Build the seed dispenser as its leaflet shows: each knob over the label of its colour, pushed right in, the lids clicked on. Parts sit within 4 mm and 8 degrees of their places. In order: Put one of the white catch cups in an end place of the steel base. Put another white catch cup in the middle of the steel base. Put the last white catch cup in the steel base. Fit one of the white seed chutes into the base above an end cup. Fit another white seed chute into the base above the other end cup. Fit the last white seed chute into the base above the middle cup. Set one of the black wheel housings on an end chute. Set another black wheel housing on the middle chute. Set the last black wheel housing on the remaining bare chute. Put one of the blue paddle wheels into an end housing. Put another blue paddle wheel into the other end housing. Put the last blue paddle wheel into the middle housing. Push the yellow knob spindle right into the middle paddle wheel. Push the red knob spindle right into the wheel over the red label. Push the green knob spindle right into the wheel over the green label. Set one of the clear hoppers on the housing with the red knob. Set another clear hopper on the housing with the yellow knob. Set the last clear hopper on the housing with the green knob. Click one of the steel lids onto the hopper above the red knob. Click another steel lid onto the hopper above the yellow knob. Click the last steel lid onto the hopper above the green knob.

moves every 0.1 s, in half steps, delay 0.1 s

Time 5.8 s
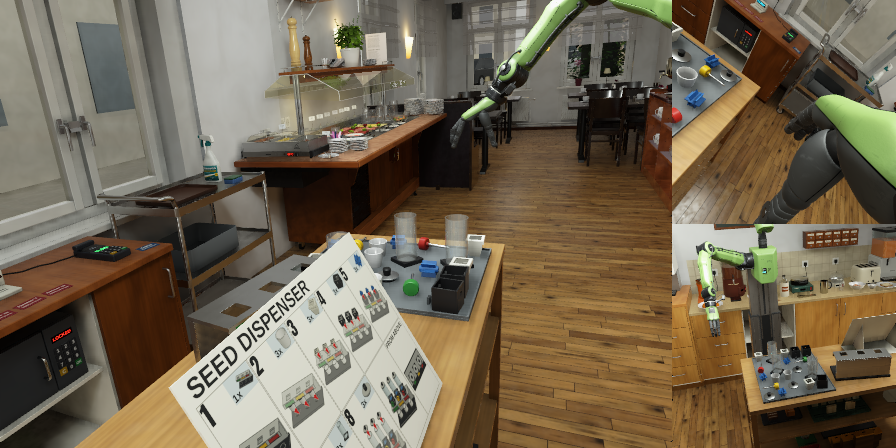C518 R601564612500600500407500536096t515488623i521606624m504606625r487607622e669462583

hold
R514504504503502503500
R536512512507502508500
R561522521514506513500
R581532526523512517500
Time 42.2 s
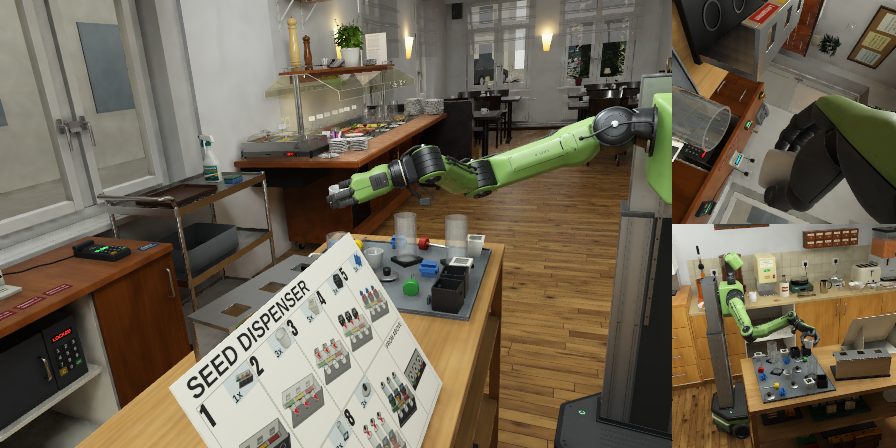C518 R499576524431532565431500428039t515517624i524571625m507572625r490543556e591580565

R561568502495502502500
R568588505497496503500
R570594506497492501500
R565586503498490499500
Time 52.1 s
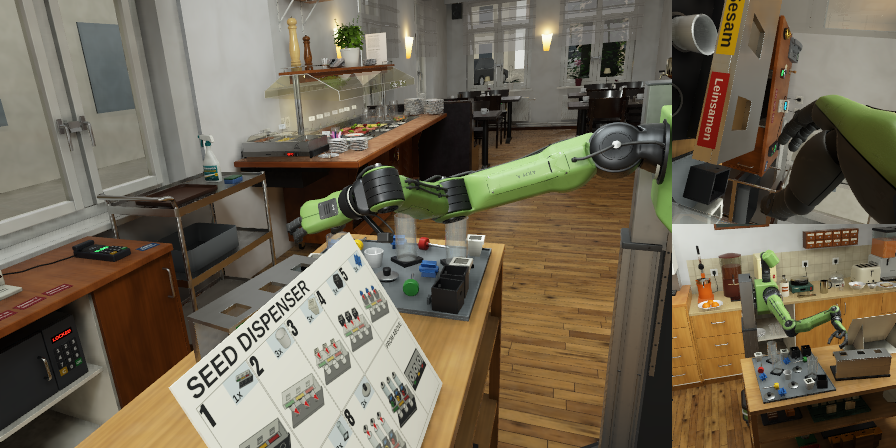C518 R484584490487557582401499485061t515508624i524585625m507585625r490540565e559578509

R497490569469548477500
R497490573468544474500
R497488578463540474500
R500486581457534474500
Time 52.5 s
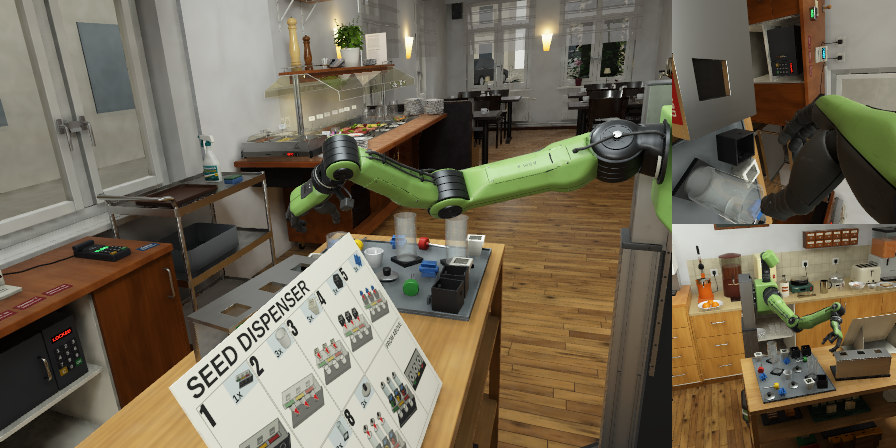C518 R485582506529575560404520520061t515508624i524585625m507585625r490540565e555569501

R506486584452526476500
R511488586446520479500
R518494585443514485500
R523498583440506492500
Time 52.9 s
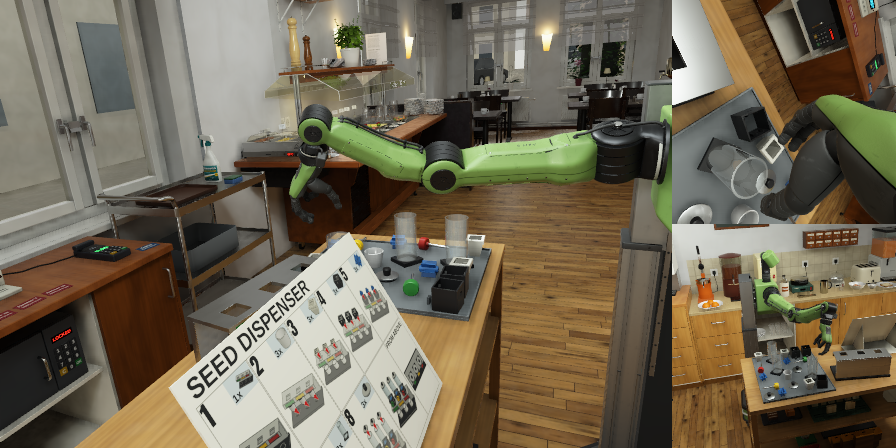C518 R487580520547584527412542524061t515508624i524585625m507585625r490540565e554557502

R529502581437502498500
R531508576438500507500
R535512573440500512500
R537518568440498516500
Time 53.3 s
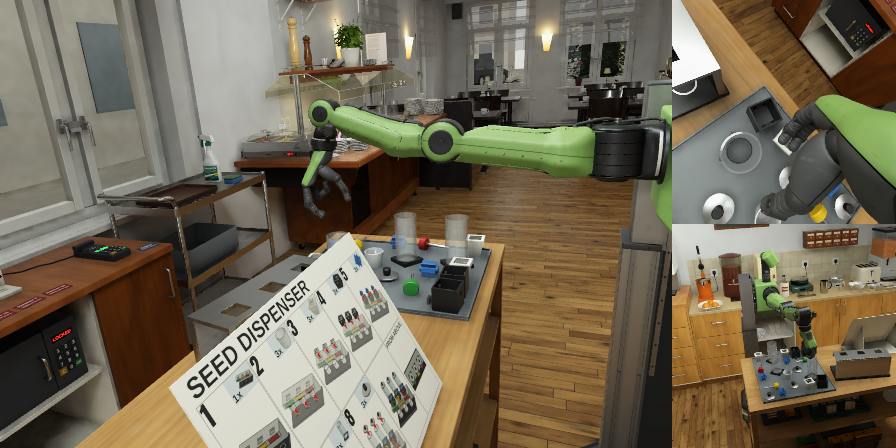C518 R495582537546587483412547502061t515508624i524585625m507585625r490540565e559544520

R539522564440498521500
R539528560443500524500
R542532557444502527500
R543538550447504529500
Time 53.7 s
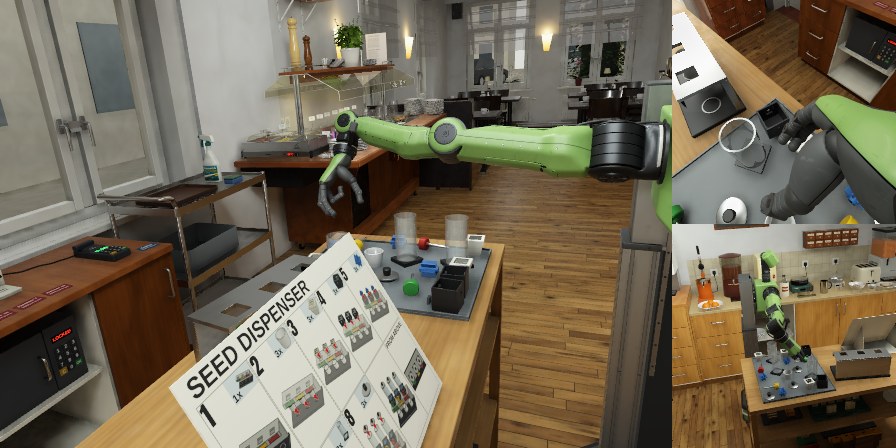C518 R501587547534581452406531486061t515508624i524585625m507585625r490540565e566548533

R543540540452504528500
R541540525461502524500
R536538508468498518500
R528538482474492508500
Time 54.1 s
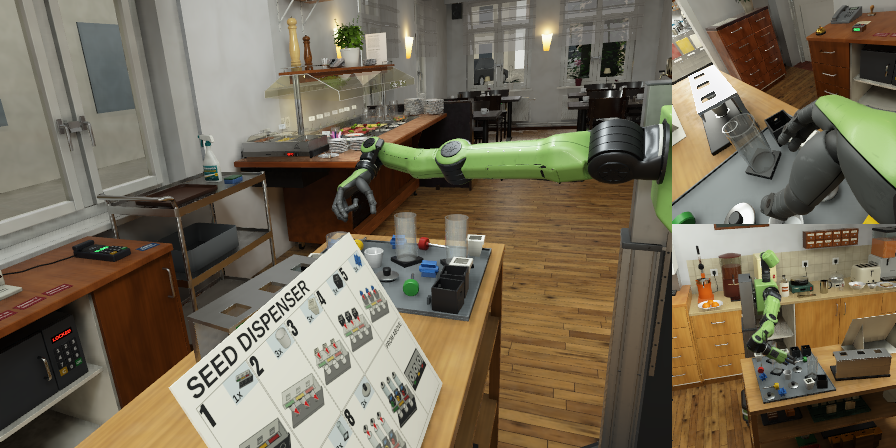C518 R509595553518566427402507482061t515508624i524585625m507585625r490540565e572562541

R522540462478484499500
R519536454483480494500
R516530457486482496500
R510518474493488497500
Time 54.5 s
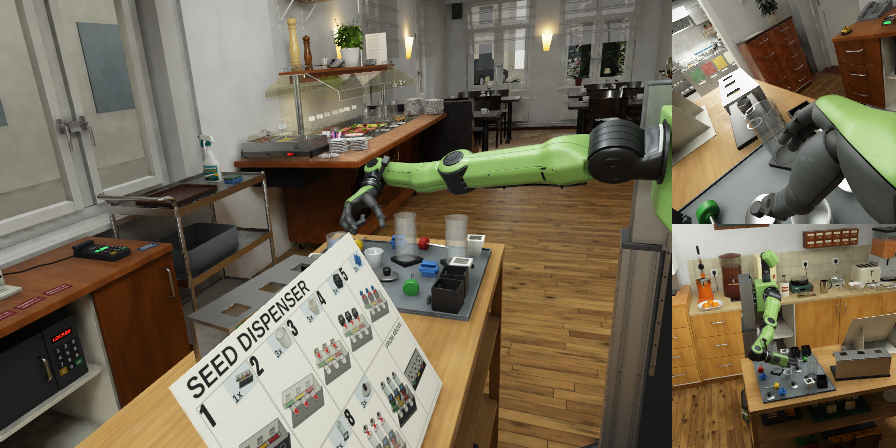C518 R514602546527554420404504471061t515508624i524585625m507585625r490540565e573569542

R505506489
R501498498
hold
hold
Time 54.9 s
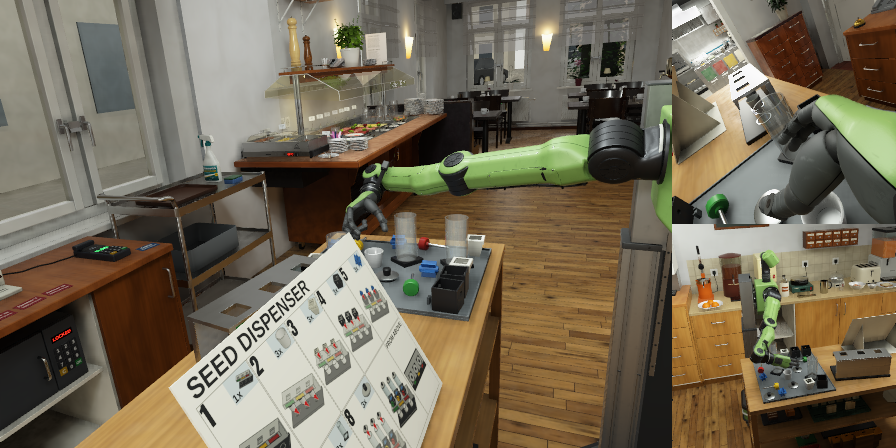C518 R515604543530552420406504467061t515508624i524585625m507585625r490540565e574570542

hold
B503500495
B513500482
R500500500 B524499465
R499500497 B529499458
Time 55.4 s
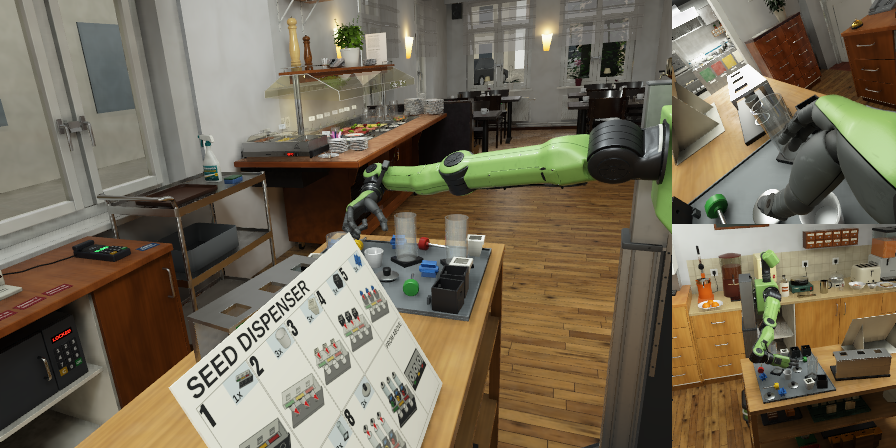C518 R516603546527552419405504470061t515508624i524585625m507585625r490540565e574570543

B524499467
B512500485
R501500503
hold
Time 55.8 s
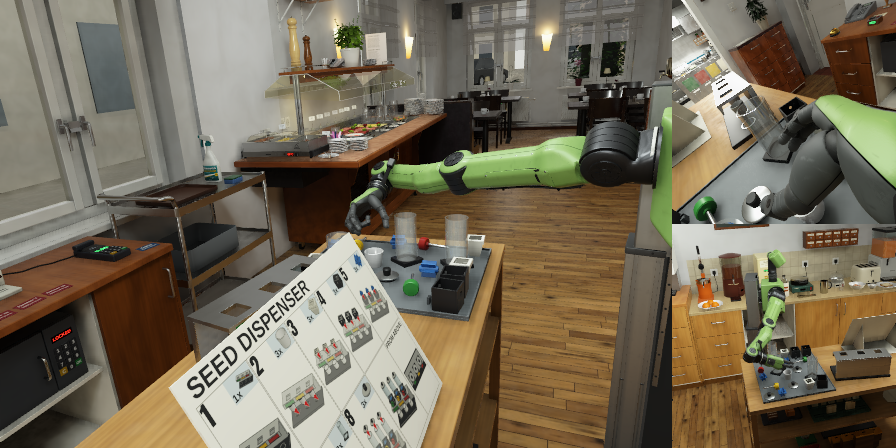C518 R517604552521553418403504478061t515508624i524585625m507585625r490540565e575570544

hold
hold
R499500497
hold
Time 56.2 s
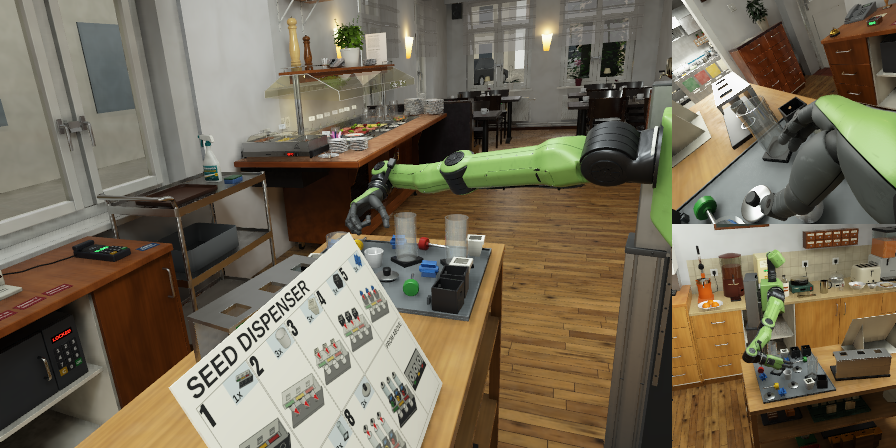C518 R517604552521553418403504478061t515508624i524585625m507585625r490540565e575570544

hold
R500518500501502503500t500501500
R498540499501504503500
R501562498501506503500
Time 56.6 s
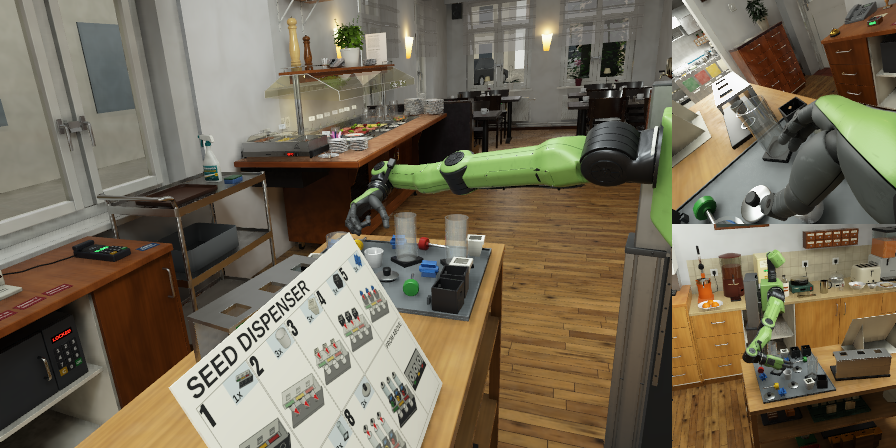C518 R517606552520553418402503478061t515509624i524585625m507585625r490540565e576572544

R501570498502506505500
R502566496502506505500
R502556496503506503500
R503542499504506502500
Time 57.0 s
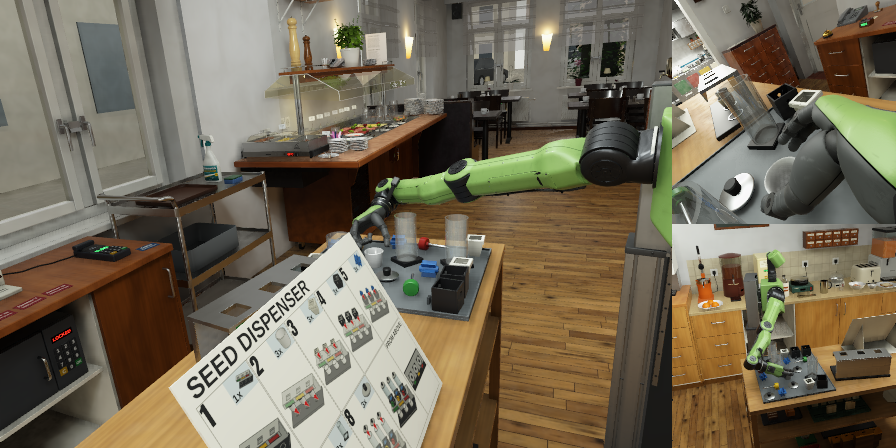C518 R517620551515554417402500483061t515509624i524585625m507585625r490540565e579577545

R502528501
hold
R500504500
hold
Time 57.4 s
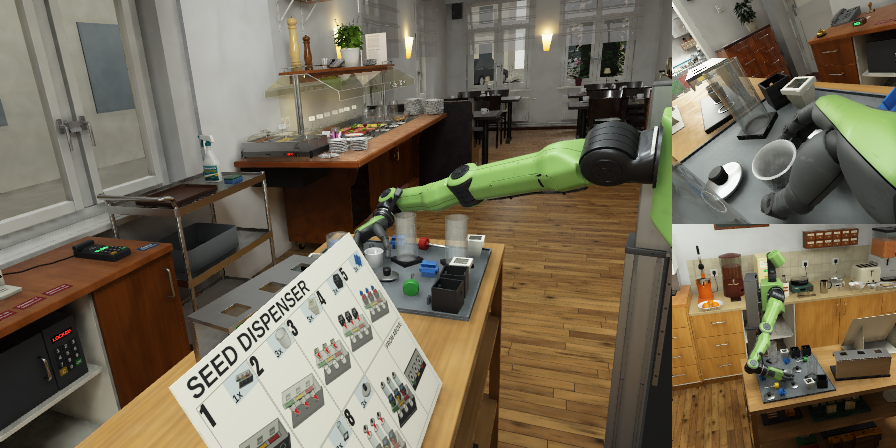C518 R517625551513555418401500485061t515509624i524585625m507585625r490540565e580579545

hold
Rt500504500i500495500m499496500
Rt500505500m499495500
Rt500505500i500495500m500495500
Rt500504500i500495500m500495500
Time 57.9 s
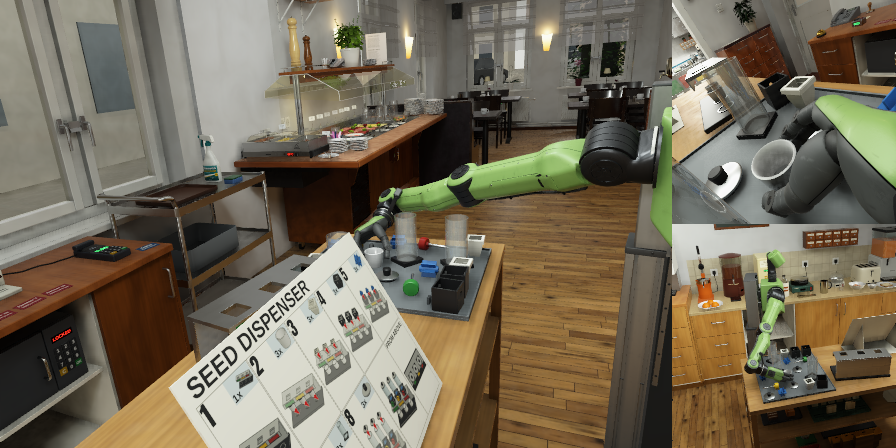C518 R517625551513556418401500485053t515513624i524580625m506581625r490540565e580579545

Rt500504500i500495500m500495500
Rt500504500i500495500m500495500
Rt500504500i500495500m500495500
Rt500499500i500501500m500495500
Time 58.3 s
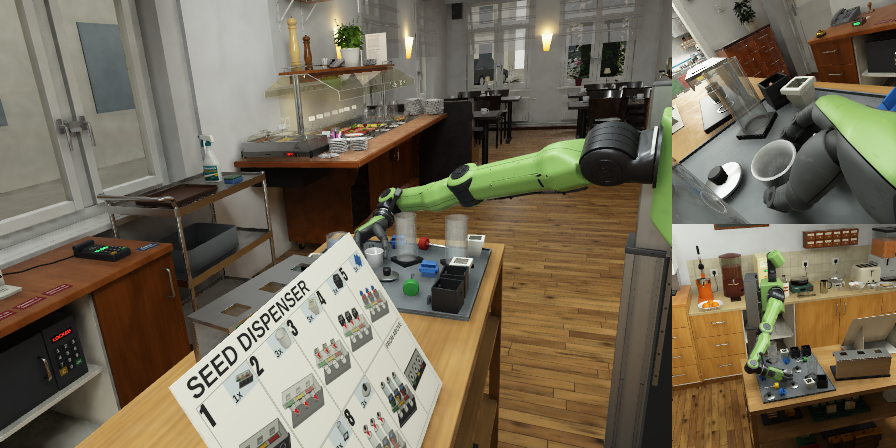C518 R517625551513556418401500485044t515516624i524575625m506575625r490540565e580579545

Rt501500500i499500500m500499500
Rt501506499i500498499m500499499
Rt501513498i500495499m500497498r500501498
Rt500515498i500494499m500495498r500500497
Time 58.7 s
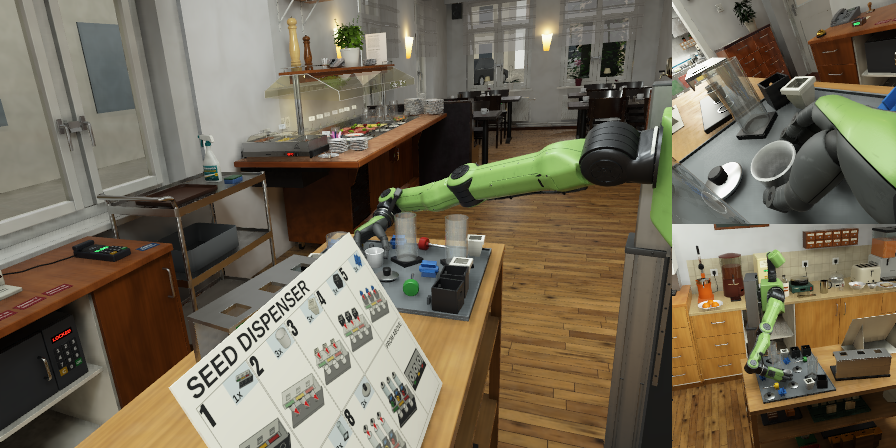C518 R517625551513556418401500485042t515517624i524575625m506574625r490540565e580579545

R500496500t500513498r500500497
R500486500i499493499m500494499r500500497
R500468500498496499500t501512498r500500497
R500444500496494498500r500500497
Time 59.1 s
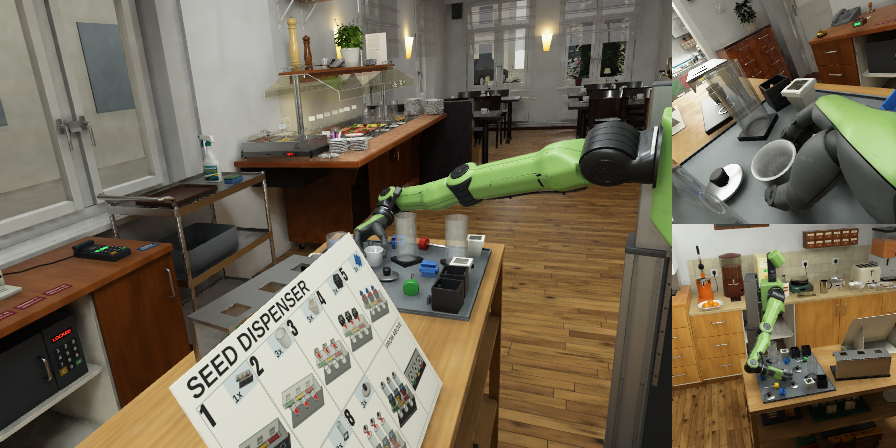C518 R517622551514555418401500484041t515518624i524574625m506573625r490540561e579578545

R498426499495492498500
R496418500497494492500r500501497
R491420500500496485500
R485430500505502476500
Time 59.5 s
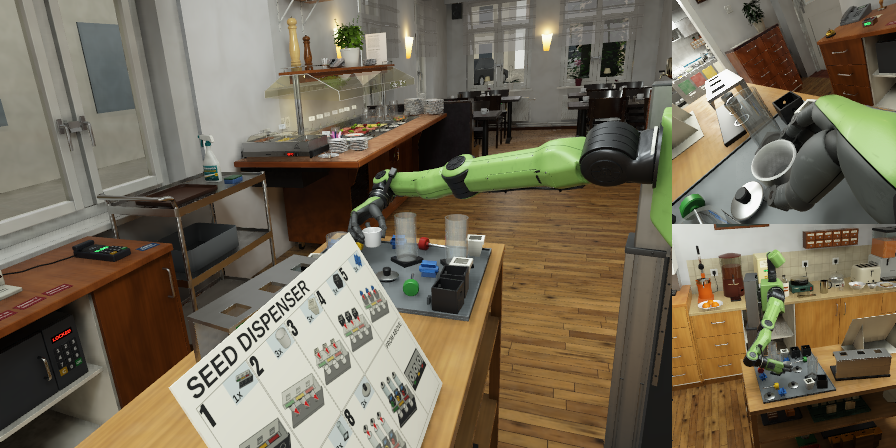C518 R516608552519553417402504480041t515518624i523574625m506573625r490541558e576573544

R479442497508508468500r500501499
R472448494512516459500
R465450490516522455500
R461450489523526454500t502512498r500501499
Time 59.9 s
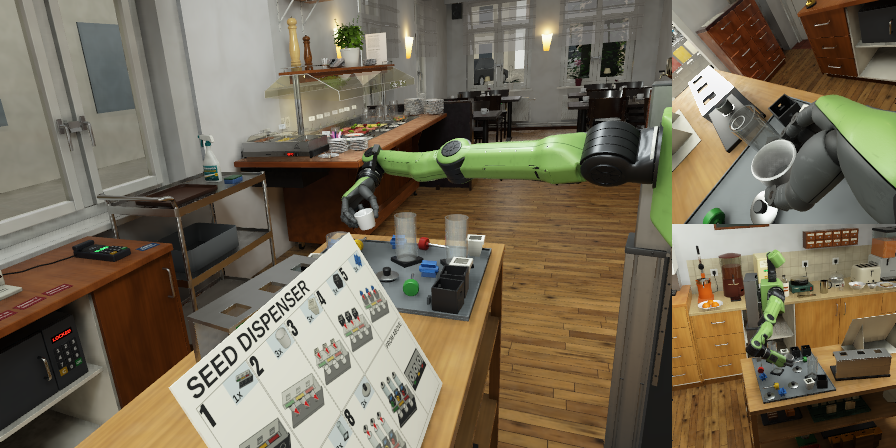C518 R510595551526553419406534491041t515518624i523574625m506573625r490542557e572559543

R461452484527528455500
R460454482531530457500
R460456477534532460500
R459456475536534466500
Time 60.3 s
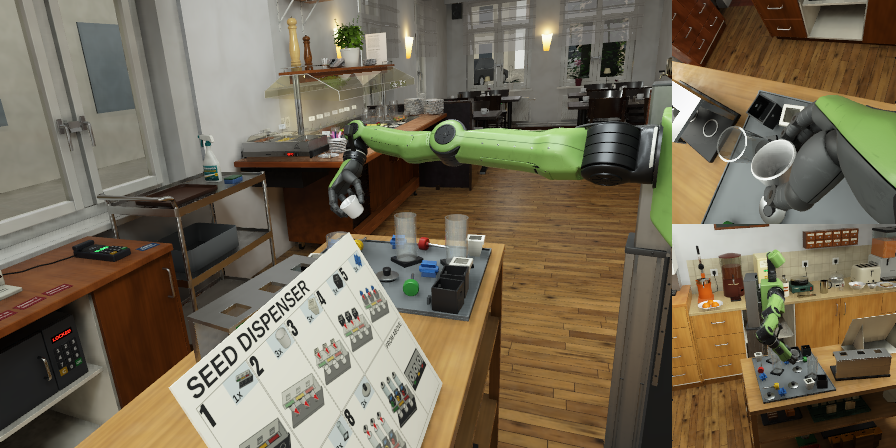C518 R503586548528559425420558516041t515518624i523574625m506573625r490543556e568550539

R460456473538536469500
R460458468540538474500
R461460465540538479500
R462462463542540486500
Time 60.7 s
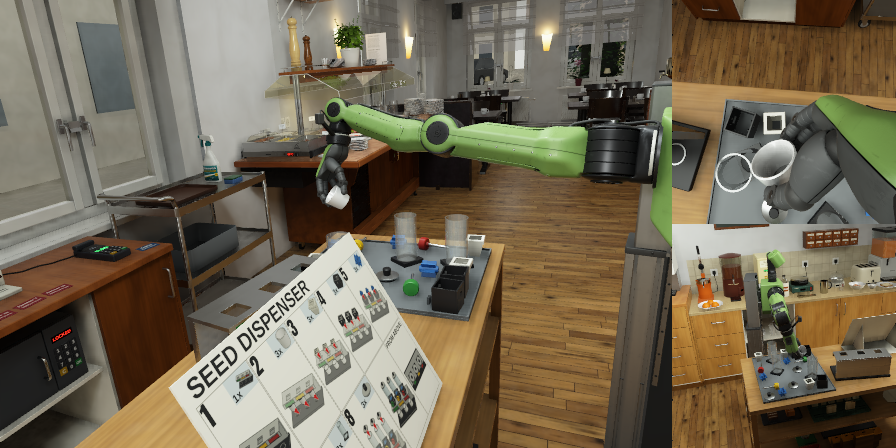C518 R494578543524573436442564551041t515518624i523574625m506573625r490543556e560544527

R462464463543542493500
R461464460544542500500
R465466457542542508500
R465468456539540516500
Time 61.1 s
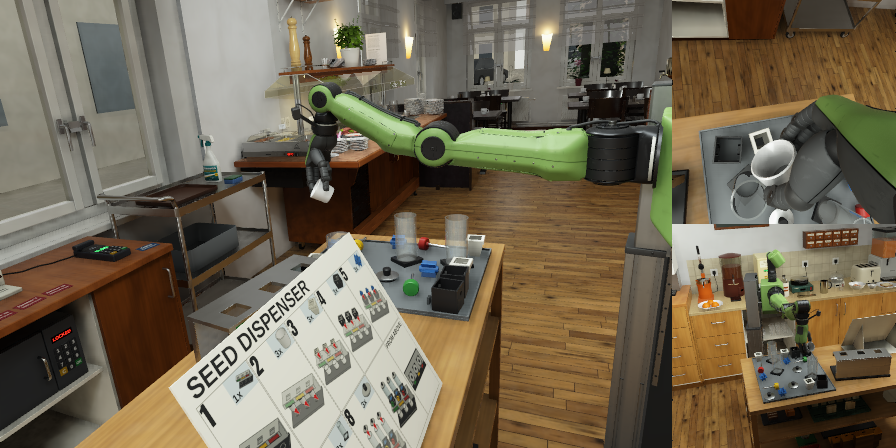C518 R485571536511589456465544582041t516518624i523574625m506573625r490543556e554546516

R467470456537540524500
R469470457536536532500
R472472456533534537500
R473472457528528544500t500512498
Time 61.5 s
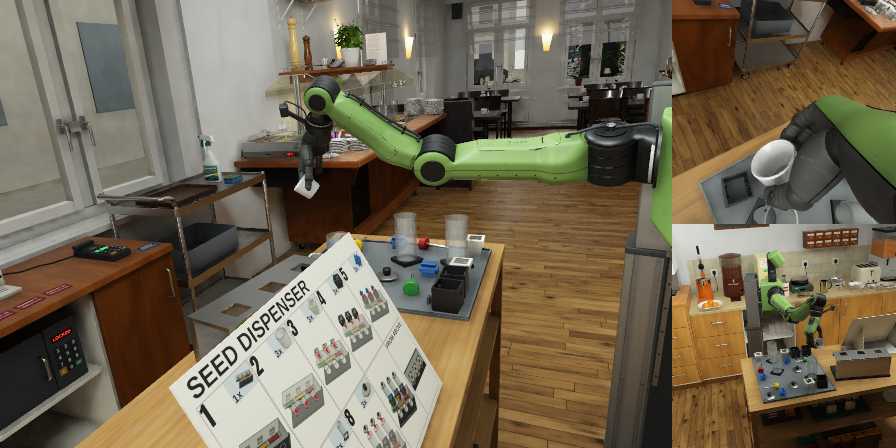C518 R477565527480597486487511599041t516518624i523574625m506573625r490543556e552556510

R477472459525524547500
R480474462520518547500
R482480468516514542500
R485484475510508535500
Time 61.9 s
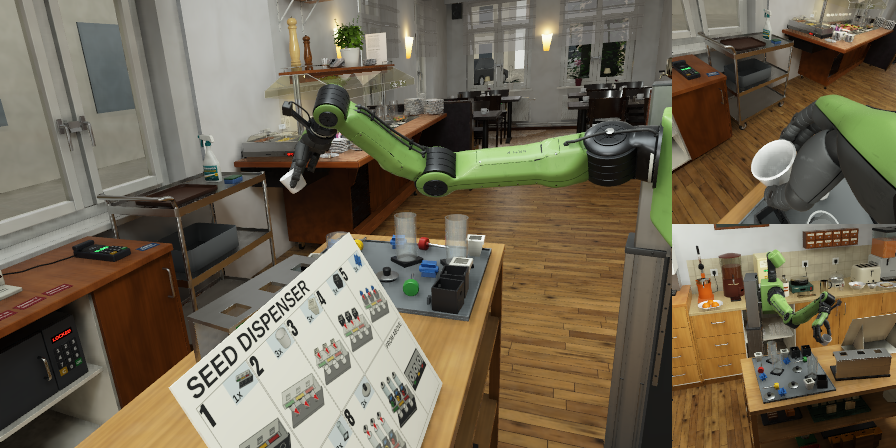C518 R471560519450586506501493600041t515518624i523574625m506573625r490543556e553562512

R489486482505504527500
R494490489501502516500
hold
hold
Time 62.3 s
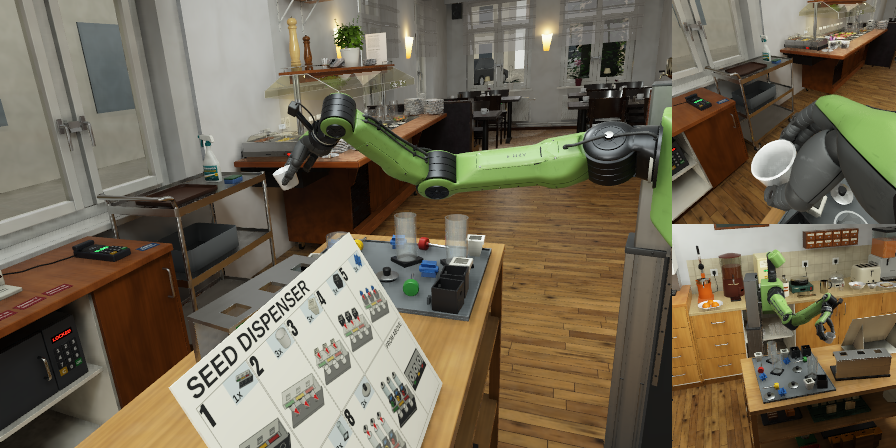C518 R469557517439579510504491599041t515518624i523574625m506573625r490543556e553563513

hold
B500500505
B500500519
R501500498 B500500535
R501500494 B500500542
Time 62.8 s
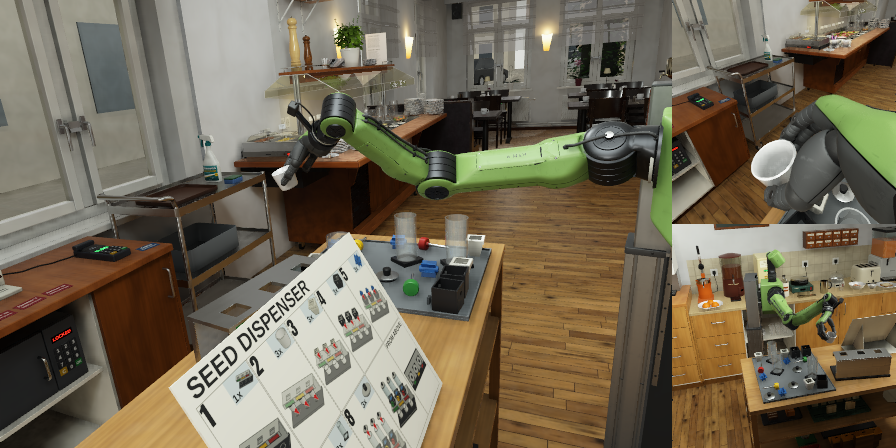C518 R468557513439579508502491600041t515518624i523574625m506573625r490543556e553563510

B500500534
hold
R501498507
R500498509500500500500
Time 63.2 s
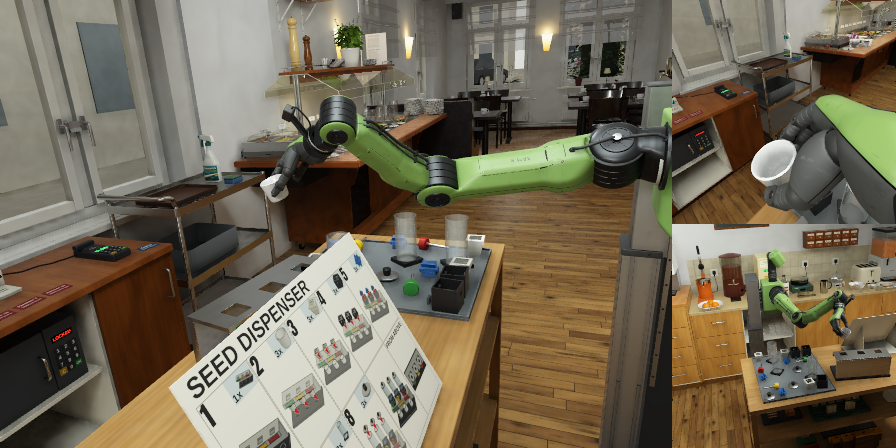C518 R465558492439579503493491599041t515518624i523574625m506573625r490543556e550563498

hold
hold
hold
hold
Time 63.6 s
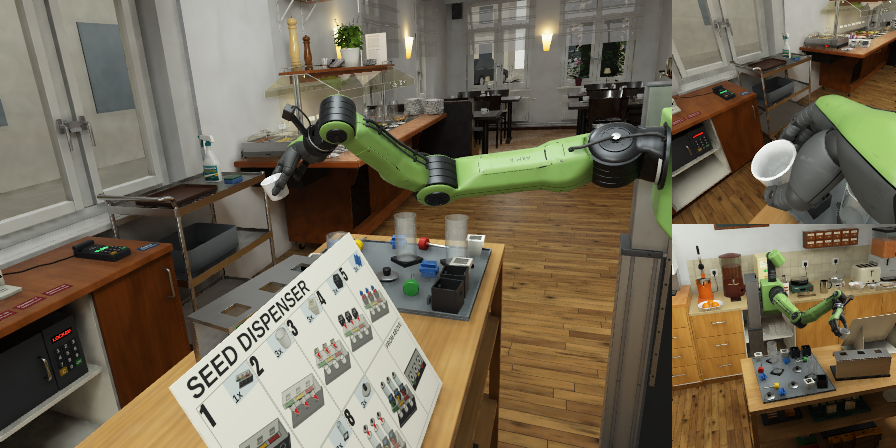C518 R465557494439579503493490599041t515518624i523574625m506573625r490543556e550563499

R503502499
R508512482501502503500
R517524459503502508500
R525540437502502514500
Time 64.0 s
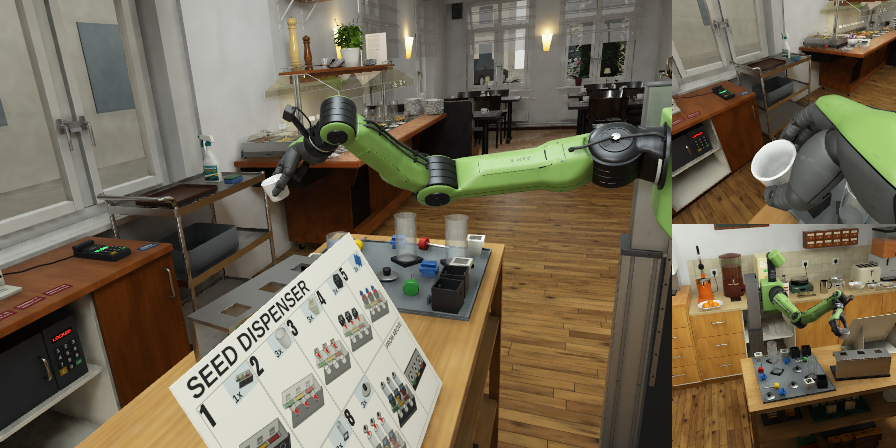C518 R466558493438579504494490599041t515518624i523574625m506573625r490543556e550564499

R531552422502500519500
R538564412501494522500
R543568410495490524500
R550572411489486524500
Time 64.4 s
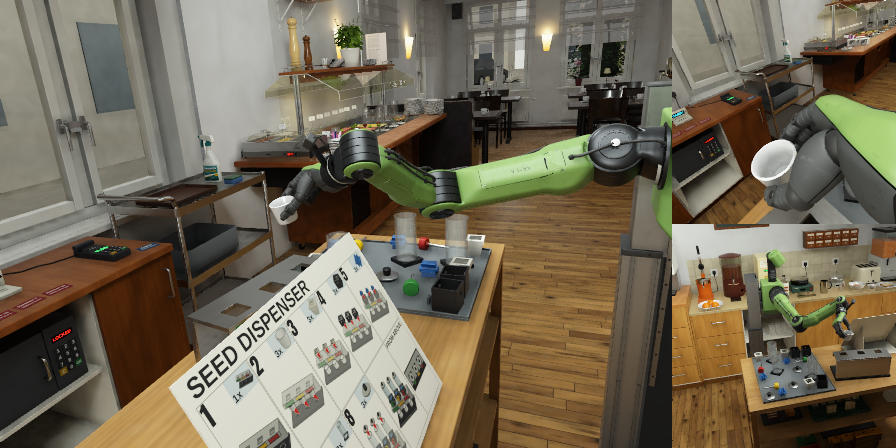C518 R472568478429570505495488599041t515518624i523574625m506573625r490543556e551572499

R555570418486484522500
R558568426481484518500
R560564437479486512500
R553558456482490510500
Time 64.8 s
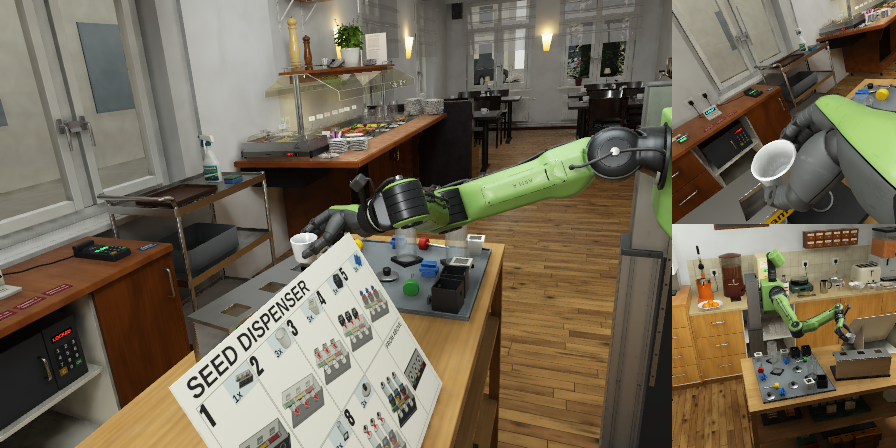C518 R482583460418557491486495599041t515518624i523574625m506573625r490543556e555582501

R547556475489494506500
R535556501497498503500
R527558523505502502500
R522564548516504503500
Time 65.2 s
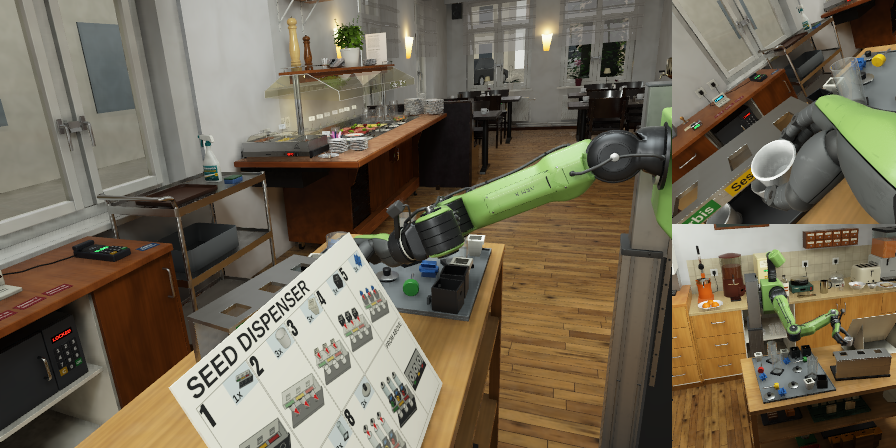C518 R492595455416551483481503598041t515518624i523574625m506573625r490543556e559587505

R519566564522506501500
R516560567522508501500
R508550559518508499500
R498540543510510498500
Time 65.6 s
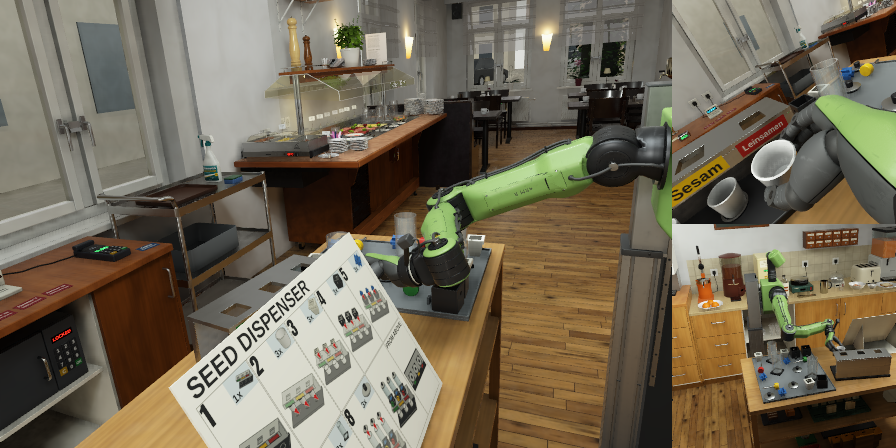C518 R496608467414551493485490598041t515518624i523574625m506573625r490543556e561584514

R488530527501510498500
R474526514491514496500
R460526506485516495500
R455526502481518493500
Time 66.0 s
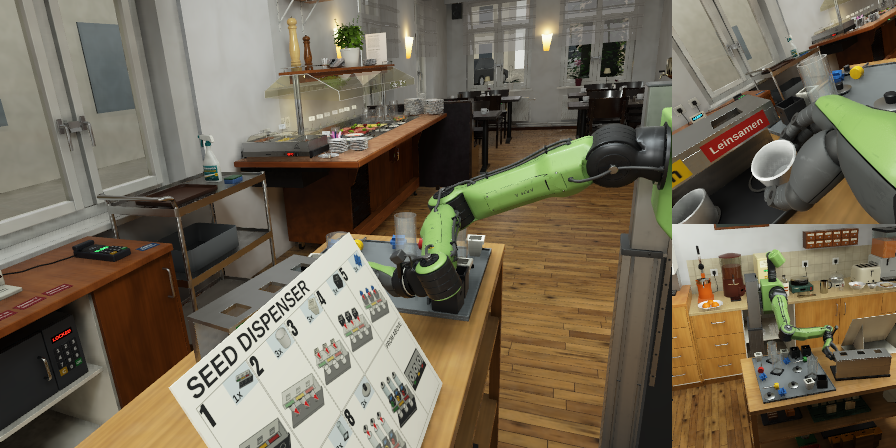C518 R492616474415553500494490599041t515518624i523574625m506573625r490543556e563588513

R459522499483516494500
R477512498489510495500
hold
R500498500
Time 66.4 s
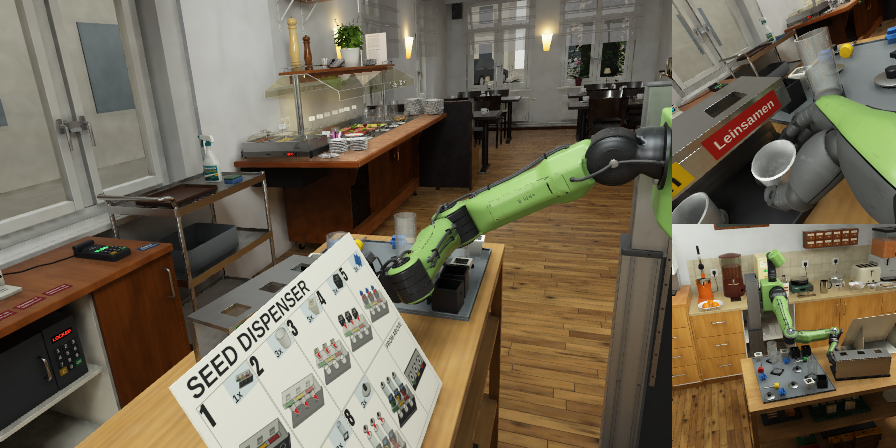C518 R486620474417556503503500600041t515518624i523574625m506573625r490543556e563593508

hold
R497500501
R484502510
R468504521501502503500
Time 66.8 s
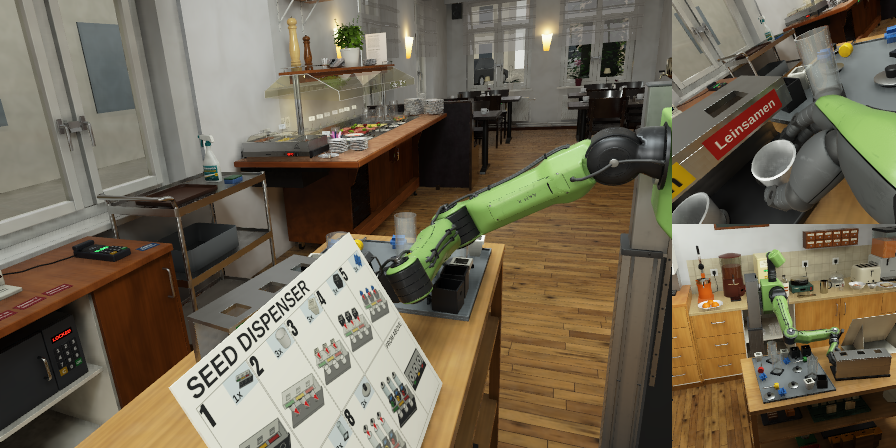C518 R485620474417556503503500600041t515518624i523574625m506573625r490543556e563593508

R463504523
R467506520500502500500
R479508512
R490510507500498500500
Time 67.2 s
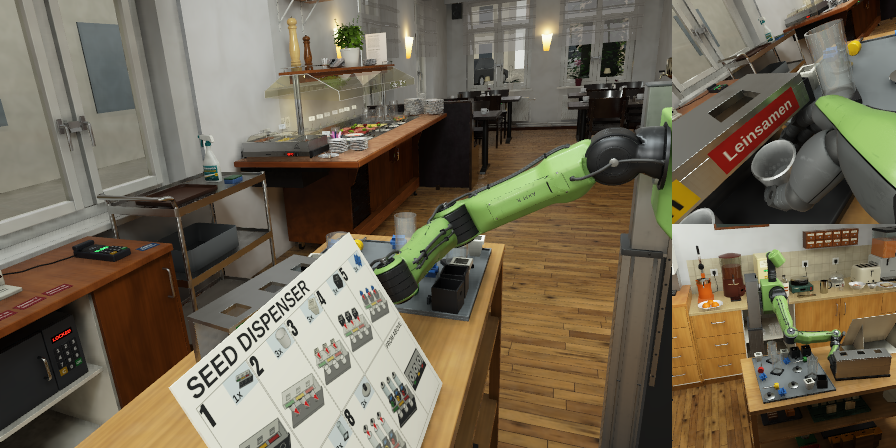C518 R478621479417556504504500600041t515518624i523574625m506573625r490543556e562592508

R497506503
hold
hold
hold
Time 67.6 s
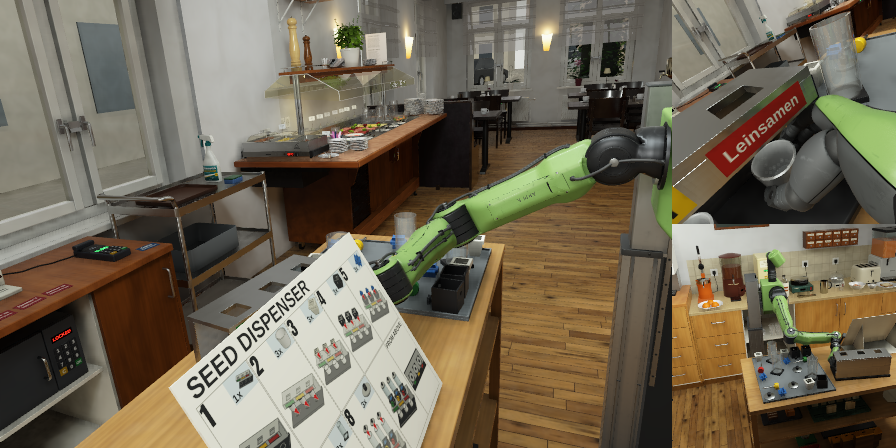C518 R477623480417556503504500600041t515518624i523574625m506573625r490543556e562592508

Rt500506499i500497500m500497499
Rt500501500i500499500m500499500
Rt500499500i500501500m500502500
Rt500498500i500503500m500503500
Rt500497500i500504500m500504500
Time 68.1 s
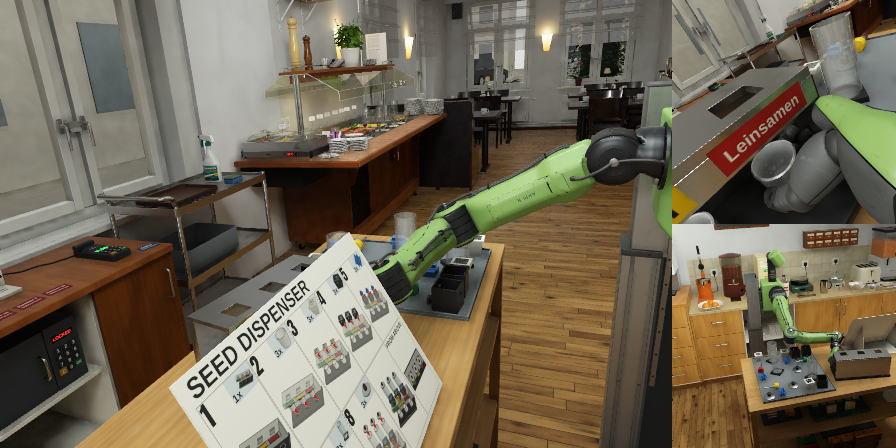C518 R477623480417556503504500600044t515516624i524575625m506575625r490543556e562592508

Rt500492500i500508500m500509500r500499502
Ri500507500m500508500r500499505
Ri500505500m500506500r500499505
Rt501499500r500499506
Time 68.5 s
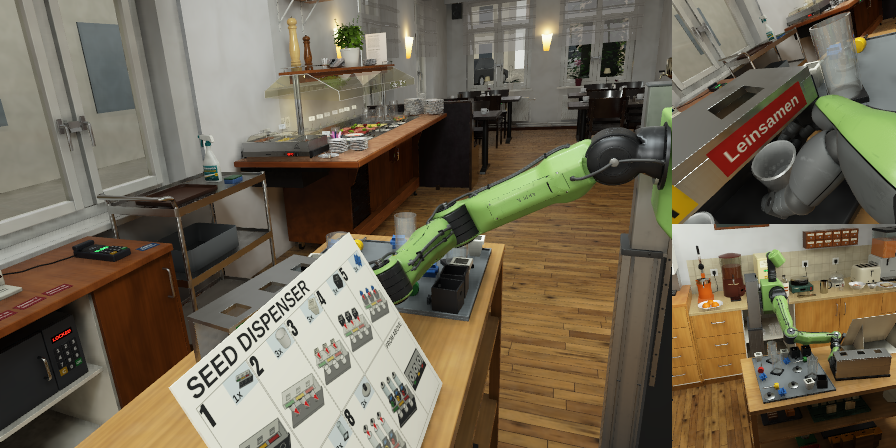C518 R477622480417556503504500600059t514509624i524583625m507583625r490542559e562592508

Ri500501500r500499505
R507496499502502501500r500499504
R518488499
R534478498505504504500r500500501
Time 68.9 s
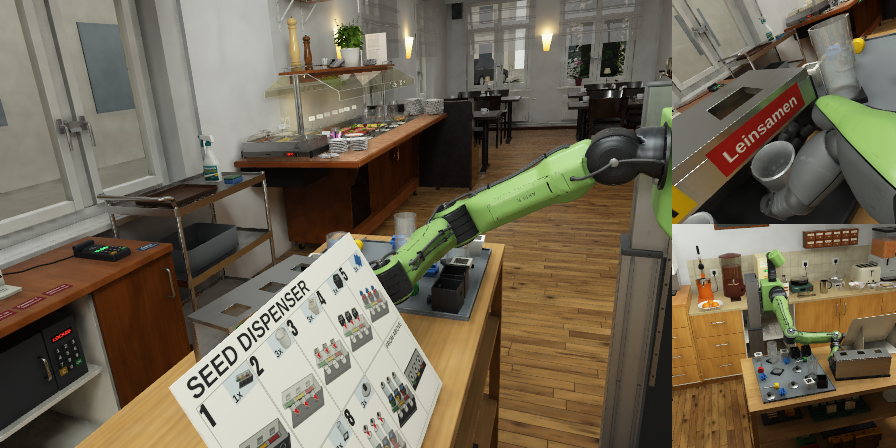C518 R479622479417555504504499600061t515509624i524584625m507585625r490540565e562591508

R547470498508504506500r500500501
R551468499511502505500
R544472500514496504500
R535480501516492503500
